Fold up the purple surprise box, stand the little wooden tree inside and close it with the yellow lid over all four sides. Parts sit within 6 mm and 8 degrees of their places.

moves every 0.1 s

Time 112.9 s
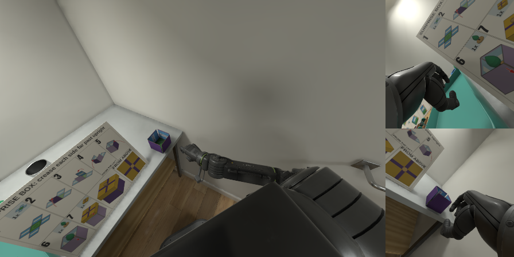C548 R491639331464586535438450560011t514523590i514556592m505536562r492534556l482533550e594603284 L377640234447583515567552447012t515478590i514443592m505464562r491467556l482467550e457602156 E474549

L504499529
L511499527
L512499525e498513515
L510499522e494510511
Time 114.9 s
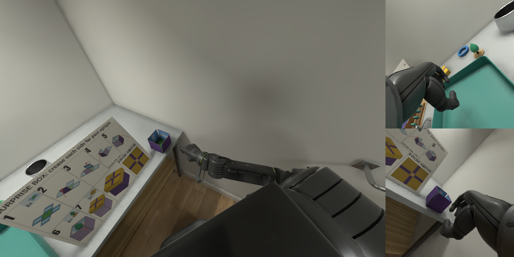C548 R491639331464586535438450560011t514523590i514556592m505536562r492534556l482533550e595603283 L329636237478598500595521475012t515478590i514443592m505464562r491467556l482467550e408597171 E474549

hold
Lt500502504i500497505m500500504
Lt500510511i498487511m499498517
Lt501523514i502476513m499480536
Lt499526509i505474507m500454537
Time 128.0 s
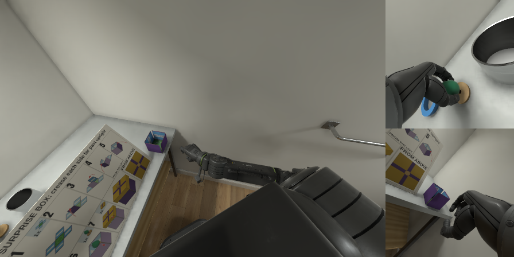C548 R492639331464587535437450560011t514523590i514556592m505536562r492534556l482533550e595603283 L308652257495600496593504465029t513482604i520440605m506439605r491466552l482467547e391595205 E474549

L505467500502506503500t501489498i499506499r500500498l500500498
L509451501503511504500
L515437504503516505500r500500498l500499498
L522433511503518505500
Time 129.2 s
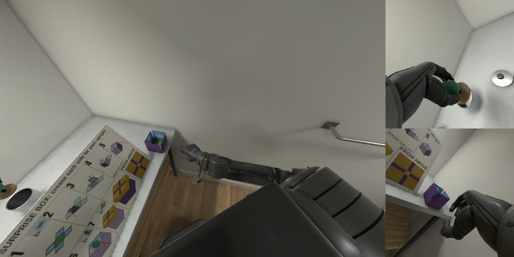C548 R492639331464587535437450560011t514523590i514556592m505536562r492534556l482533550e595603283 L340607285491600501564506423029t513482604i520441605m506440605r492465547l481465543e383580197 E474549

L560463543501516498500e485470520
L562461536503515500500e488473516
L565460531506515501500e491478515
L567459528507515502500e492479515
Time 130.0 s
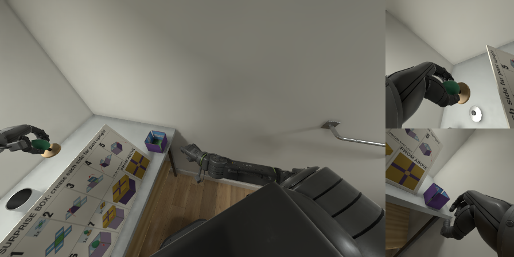C548 R492639331464587535437450560011t514523590i514556592m505536562r492534556l482533550e595603283 L384581309490598514534517407029t513482604i520441605m506440605r492465547l481465543e377565211 E474549

L567465529507513502500e498473539
L567475533503511501500e502472550
L565489538499507499500e507469558
L563504544495503498500e514466566
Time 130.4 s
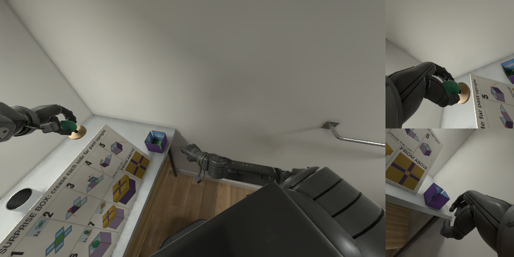C548 R492639331464587535437450560011t514523590i514556592m505536562r492534556l482533550e595603283 L403572318490597520522522405029t513482604i520441605m506440605r492465547l481465543e377556227 E474549

Re499499499 L561516547492500498500e523463570
L560523549490499498500e531461571
L560526550489498498500e542460572
L556530548490496498500e549466568
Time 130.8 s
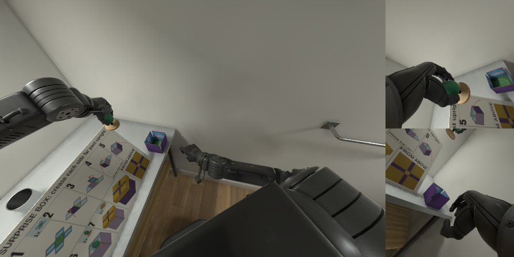C548 R492639331464587535437450560011t514523590i514556592m505536562r492534556l482533550e595603283 L424579334493599510522511403029t513482604i520441605m506440605r492465547l481465543e386543251 E474549

L549536545492494498500e550483560
L540546539495492499500m500505499r500499499e547506551
L530558532498490499500e542524542
L523568527501488500500e538537535
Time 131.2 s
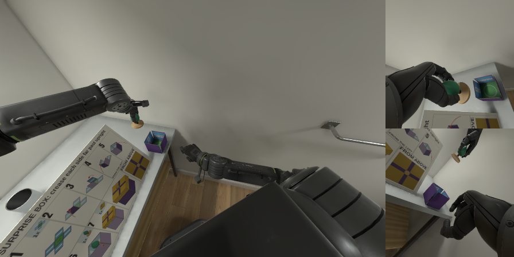C548 R491639330464587535438450560011t514523590i514556592m505536562r492534556l482533550e594603282 L441595350495600499531500405029t513482604i520441605m506440605r492464547l481465543e402542269 E474549

L518574524502486500500e538542528
L515571521503486501500e538543523
L513563518503488501500e538540519
L510547512503491501500e530531513
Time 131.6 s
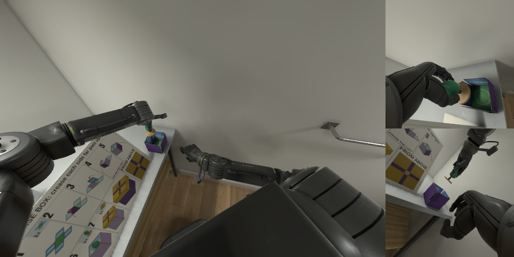C548 R492640330464587535437450560011t514523590i514556592m505536562r492534556l482533550e594603282 L446617357495600499544501410029t513482604i520441605m506440605r492464547l481465543e415556278 E474549

L505526506
hold
hold
L500500499
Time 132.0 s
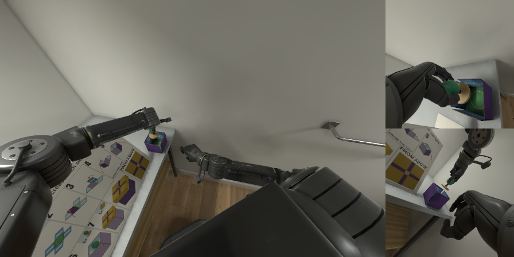C548 R491639330464587535437450560011t514523590i514556592m505536562r492534556l482533550e594603282 L448626360494600500549503413029t513482604i520441605m506440605r492464547l481465543e419560280 E474549

L500500499
L500502499
L499511499
L499522500
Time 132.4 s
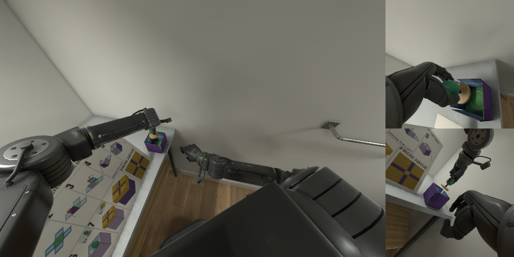C548 R491639330464587535437450560011t514523590i514556592m505536562r492534556l482533550e594603282 L448627360494600501549504413029t513482604i520441605m506440605r492464547l481465543e420561280 E474549

L499531500
L499536500
L499539499
L499539498
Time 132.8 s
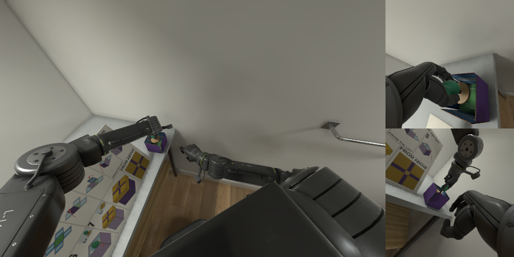C548 R492639330464587535437450560011t514523590i514556592m505536562r492534556l482533550e594603282 L448639361494600500549503413029t513482604i520441605m506440605r492464547l481465543e423568280 E474549

L500535498e515520500
L500529498
L500522498
L500516499
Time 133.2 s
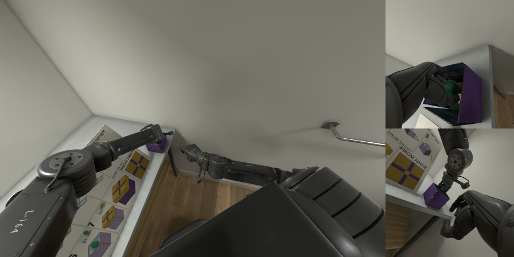C548 R491639330464587535437450560011t514523590i514556592m505536562r492534556l482533550e594603282 L448650360494600500549503413029t513482604i520441605m506440605r492464547l481465543e428574279 E474549

L500511498e507513497
L500507499e505512497
hold
hold
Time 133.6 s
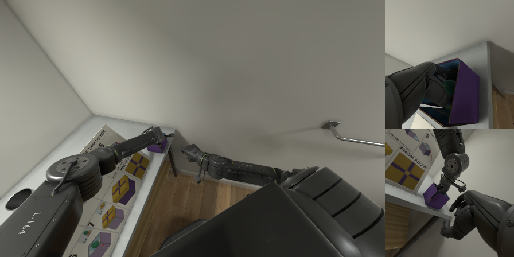C548 R491639330464587535437450560011t514523590i514556592m505536562r492534556l482533550e594603282 L448653361494600500549503413028t513481604i520441605m506440605r492464547l481465543e429578279 E474549

Lt500488498i500507499m499506499
hold
hold
L499499498
hold
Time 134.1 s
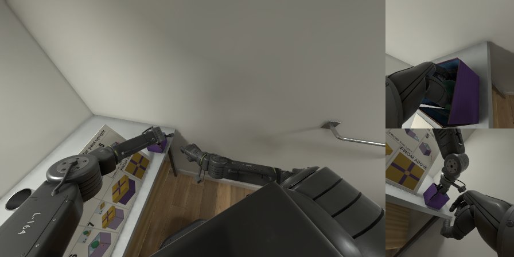C548 R491639330464587535437450560011t514523590i514556592m505536562r492534556l482533550e594603283 L448653361494600501549504413027t512481605i521442605m505441605r492464547l481465543e429578279 E474549

hold
L499497498
L500496498
L499496497
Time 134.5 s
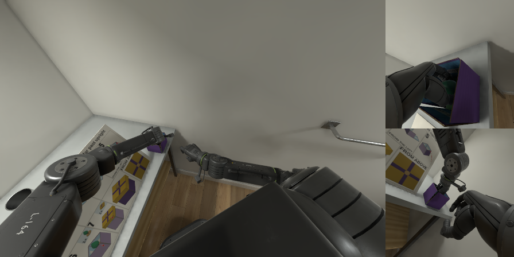C548 R491639330464587535437450560011t514523590i514556592m505536562r492534556l482533550e594603283 L448652360494600501549504413027t512481605i521442605m505440605r492464547l481465543e429577278 E474549

L499498496
L499500496
L499502498
hold
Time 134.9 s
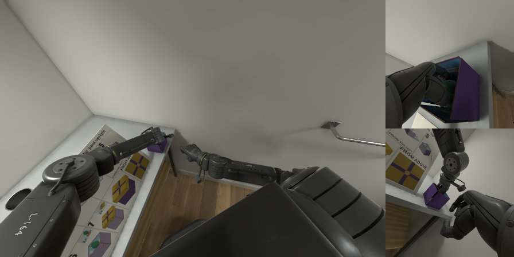C548 R491639330464587535437450560011t514523590i514556592m505536562r492534556l482533550e594603283 L448653360494600501549504413027t512481605i521442605m505440605r492464547l481465543e428577278 E474549

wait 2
L500499498
hold
Lt501494499i499503499m500503499
Lt500499500i500501500m500501500
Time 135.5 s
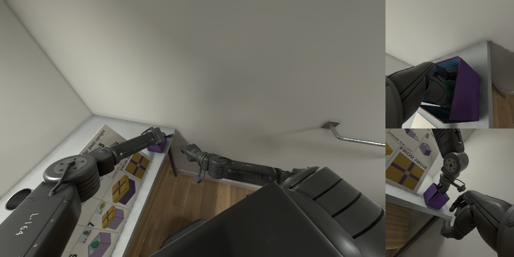C548 R491639330464587535437450560011t514523590i514556592m505536562r492534556l482533550e594603283 L448653360494600501549504413028t512481605i520442605m505440605r492464547l481465543e428578278 E474549

Lt500501500i500499500m500499500
Lt500501500i500498500m500498500
Lt500502500i500497500m500497500
Lt500503500i500497500m500497500
Lt500503500i500497500m500497500
Li500497500r500502502l500500502
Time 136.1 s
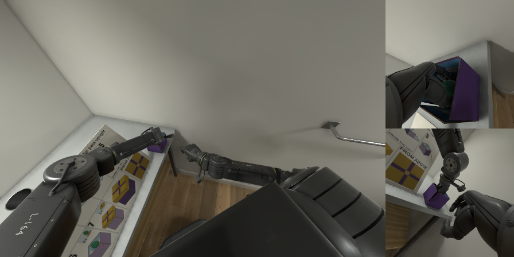C548 R491639330464587535437450560011t514523590i514556592m505536562r492534556l482533550e594603283 L448653360494600501549504413036t512486605i520437605m505436605r492464547l481465543e428578278 E474549

Lr500502505l501502504
Lr500501504l501503504
Lt501500500r500499504l501501504
L500497499r500500504l500500502
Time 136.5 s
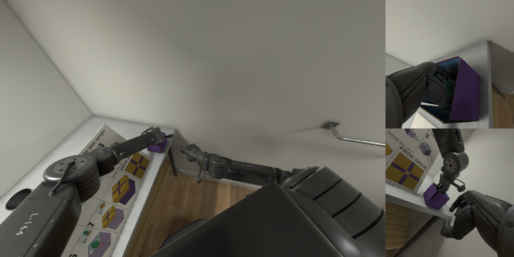C548 R491639330464587535437450560011t514523590i514556592m505536562r492534556l482533550e594603283 L448653360494600501549504413038t512486605i521436605m505435605r492466551l482467547e428578278 E474549

L500493499i499500500l500500502
L499488499
L499480498r500500502l500500501
L499472498r500500501l500500501
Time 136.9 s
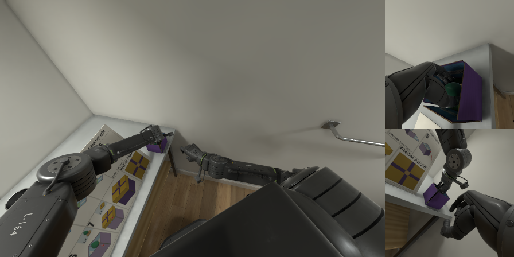C548 R491639330464587535437450560011t514523590i514556592m505536562r492534556l482533550e594603282 L448648360494600501549504413038t513486605i520436605m505435605r492466555l482467549e426576278 E474549

L496463496501502500500
L490454494503505500500e469472495
L483443490505510500500e457465489
L476431486506514500500e447458479
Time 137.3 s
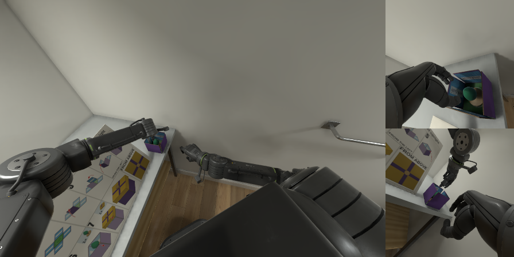C548 R491639330464586535437450560011t514523590i514556592m505536562r492534556l482533550e594603282 L444632358494600505543508410038t513486605i520436605m505435605r492466555l482467550e416567276 E474549

L471421483508517500500e444454472
L469416482508518500500
L468416482509517500500
L467418482509516501500e458459457
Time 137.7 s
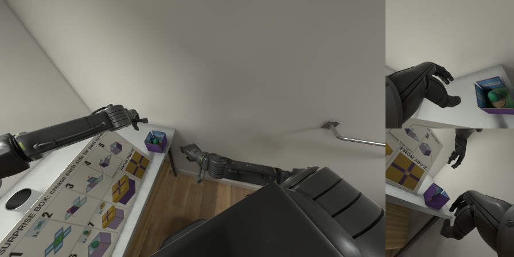C548 R492639330464587535437450560011t514523590i514556592m505536562r492534556l482533550e595603283 L434604353495598517524518404038t513486605i520436605m505435605r492466555l482467550e398552266 E474549

L460428478512513502500
L450440474516507503500
L438455468521501504500
L429467464526495505500e465511427
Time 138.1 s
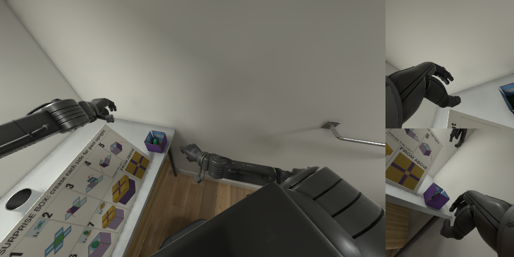C548 R492639331464587535437450560011t514523590i514556592m505536562r492534556l482533550e595603283 L416584345493593537515537409038t513486605i520436605m505435605r492466555l482467550e384545247 E474549

L424478460526491505500e471517425
Re498500501 L424487458524488504500e480520427
L426499456517485503500e488519435
L430512454508481500500e493513443
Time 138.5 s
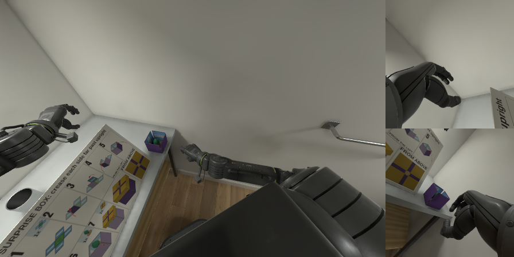C548 R492639331464587535437450560011t514523590i514556592m505536562r492534556l482533550e595603283 L390580332482580557526560424038t513486605i520436605m505435605r492466555l482467550e376551222 E474549

L433523452500477497500e497507453
L435530450496474495500
L436534449493473494500
L436536448492473493500
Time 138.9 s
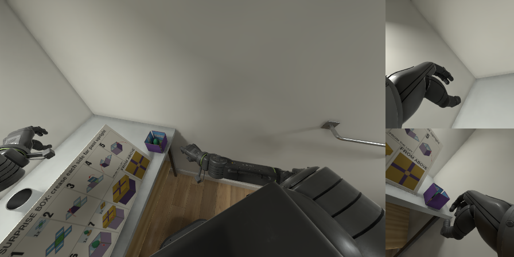C548 R492639331464587535437450560011t514523590i514556592m505536562r492534556l482533550e595603283 L368590315472584547550555433038t513486605i520436605m505435605r492466555l482467550e375553207 E474549

L436536448491473493500
L436536448491473493500
L436536449491473493500
L436536448491472493500
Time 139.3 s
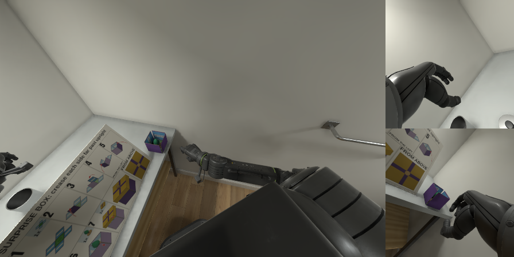C548 R492639331464587535437450560011t514523590i514556592m505536562r492534556l482533550e595603283 L348601300468589531571545445038t513486605i520436605m505435605r492466555l482467550e376554199 E474549

L439534446493471493500
L443532441496469494500e501501493
L451528434500465494500e502500490
L458524426504461495500e503499486
